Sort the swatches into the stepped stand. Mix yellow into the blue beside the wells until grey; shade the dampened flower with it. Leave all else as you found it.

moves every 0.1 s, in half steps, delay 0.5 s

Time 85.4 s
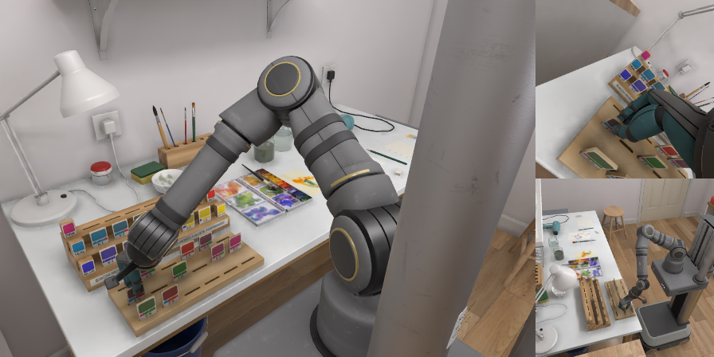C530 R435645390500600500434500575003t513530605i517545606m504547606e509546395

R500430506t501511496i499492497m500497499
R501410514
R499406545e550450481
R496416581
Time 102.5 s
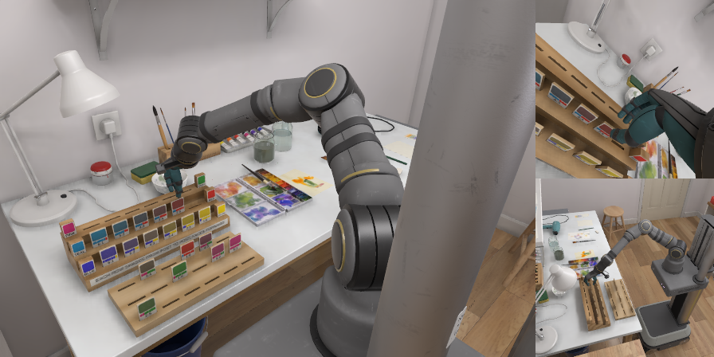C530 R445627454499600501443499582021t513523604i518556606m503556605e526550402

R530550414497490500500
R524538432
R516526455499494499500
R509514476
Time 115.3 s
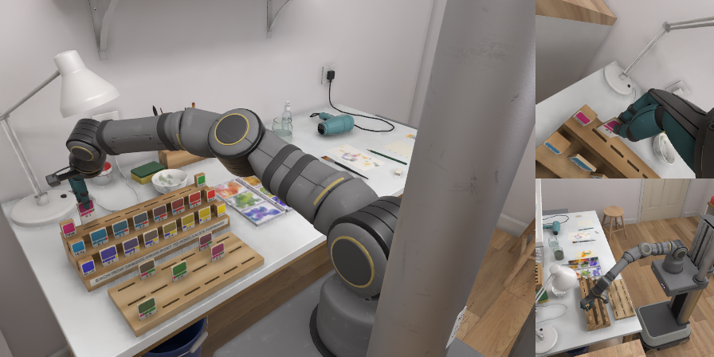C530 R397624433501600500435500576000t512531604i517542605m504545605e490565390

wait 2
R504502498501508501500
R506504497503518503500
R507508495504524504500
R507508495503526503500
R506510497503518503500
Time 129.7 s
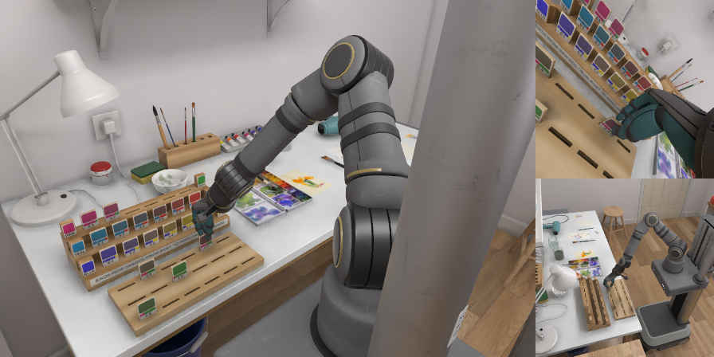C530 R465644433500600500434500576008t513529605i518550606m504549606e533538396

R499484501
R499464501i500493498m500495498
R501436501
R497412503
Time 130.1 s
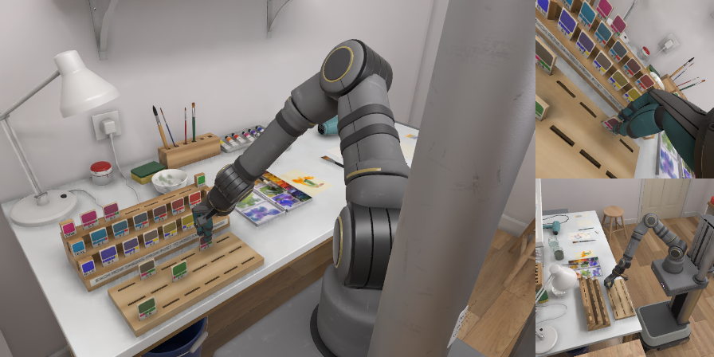C530 R465645432500600500435500576001t513532605i518545606m504545606e533540397

R475402510
R446404521e462458446
R412424531
R390448537
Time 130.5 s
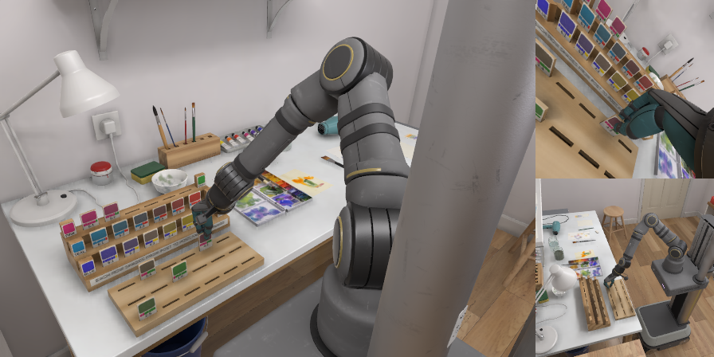C530 R465643432500600500434500576000t513534604i518546605m503546606e533538396

R377468542
R372476545
R370478547
R370480547
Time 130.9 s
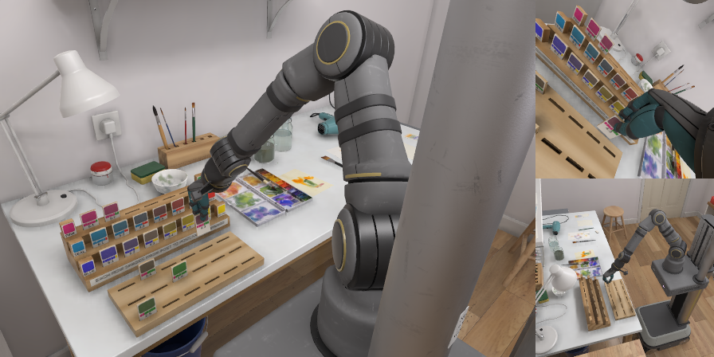C530 R462629434501600500434500576000t513533604i518545606m503545606e527527385

R379490544
R391504539
R425520529
R457530517
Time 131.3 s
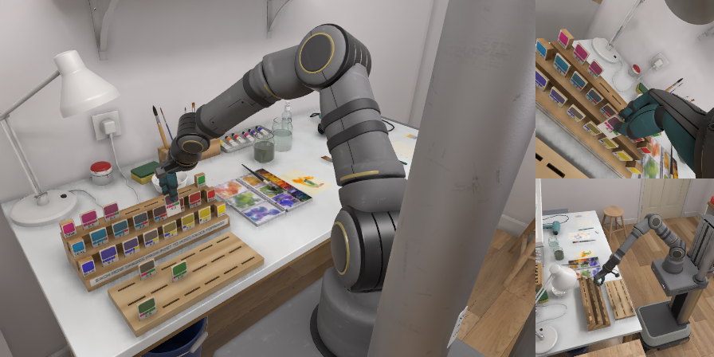C530 R443622441501600499434501576000t513533604i518545606m503545606e521535391

R483526509
hold
hold
Rt501510496i499492496
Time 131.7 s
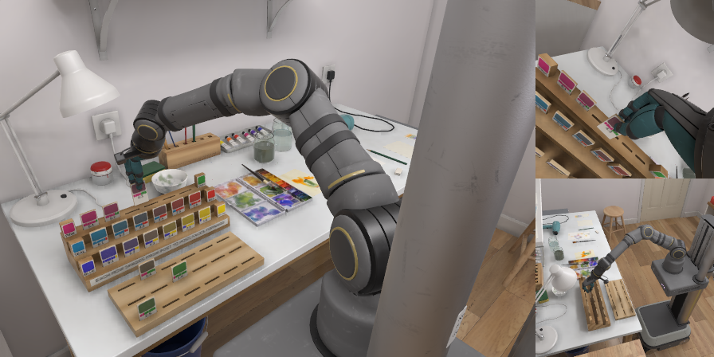C530 R422619448501600499434501575000t513533604i518545606m503545606e508549396

R500500500
hold
hold
hold
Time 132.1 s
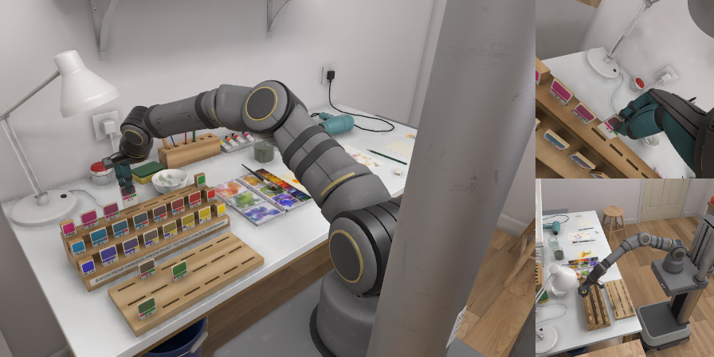C530 R417623450501600499435501576000t513533604i518545606m503545606e503556396

R503502500501498501500e506502505
R503504497504498504500e510496504
R504508496506496505500
R505510494507496507500
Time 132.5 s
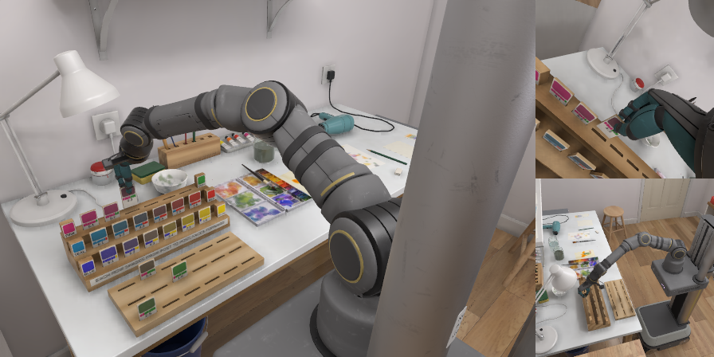C530 R417624450500600500435500576000t513533604i518545605m503545606e503556396

R507512493506496505500
R504512496
R504514498
R503514500
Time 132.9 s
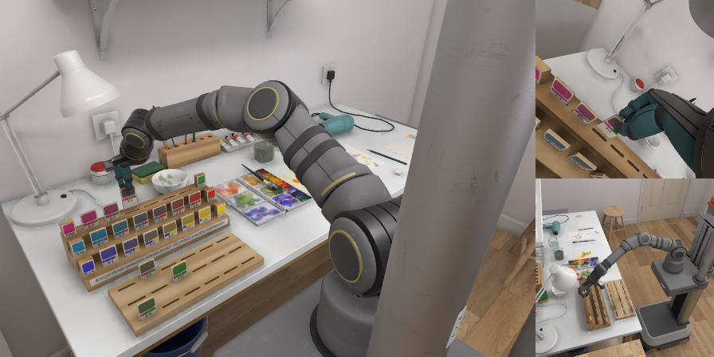C530 R417624449499600501434499575000t513533604i518545605m503545606e503556397

R501514499
R500514500
R500516500
R501512501
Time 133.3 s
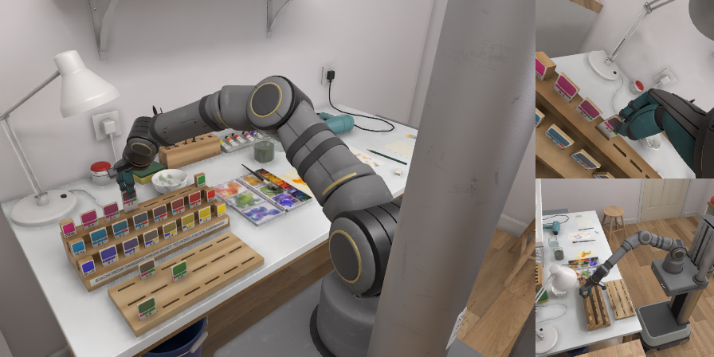C530 R417626449496600504433495574000t513533604i518545605m503545606e505554397

hold
hold
hold
Rt501510497i499494498
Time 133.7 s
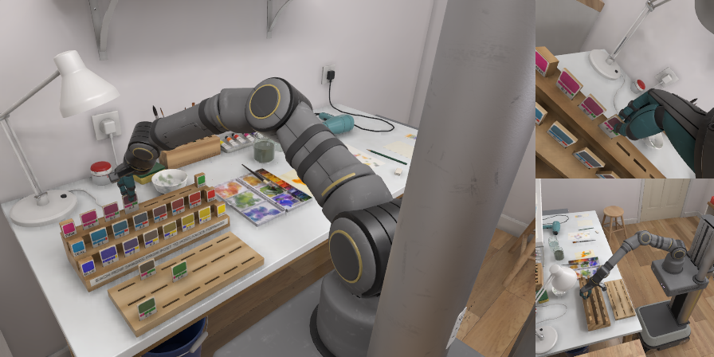C530 R417629448496600504432495574000t513533604i518545605m503545605e504554397

R500500500t500505499i499497499m500498499
R500502500t500499500i501500500m500501500
Ri500501500
Rt500498500i500502500m500502500
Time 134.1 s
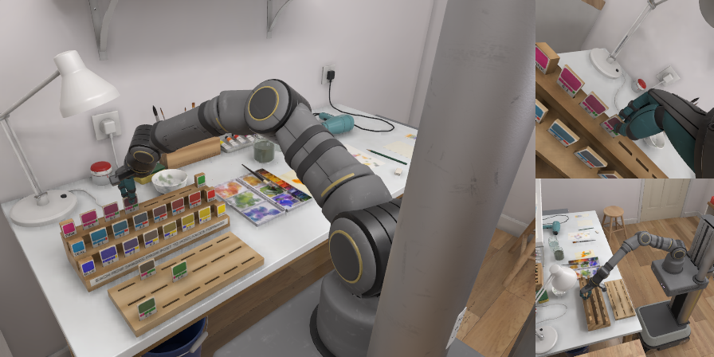C530 R418630449496600504432495574000t513533604i518545605m503545605e504555397

R501498501t500498500i500502500m500502500
R501492501t500496500i500504500m500504500
R501484501t500493500i500508500m500509500
R500458500
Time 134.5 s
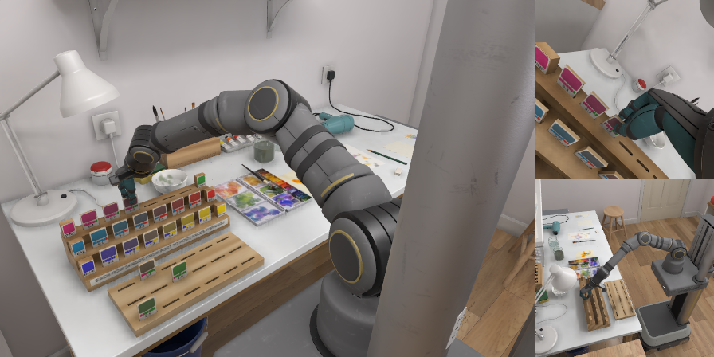C530 R417630448496600504432495574002t513531605i518546605m503546606e504555397

R503436494
R513432474
R527448446499500499500i500501500
R539488422e530430470
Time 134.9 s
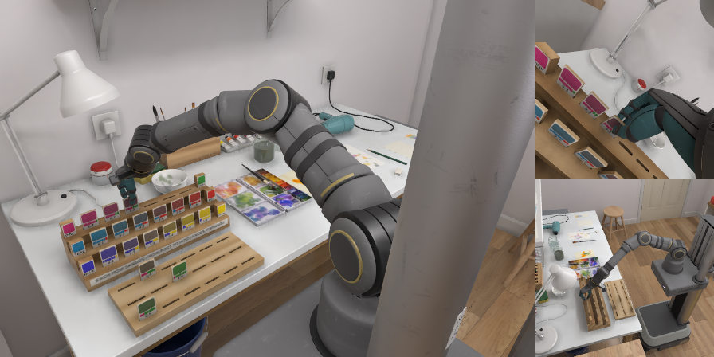C530 R417630449496600504433495574008t512528605i518549605m503549606e504555397

R544524407497502497500e521436465
R548548400496502496500
R549558399
R549560399496502496500
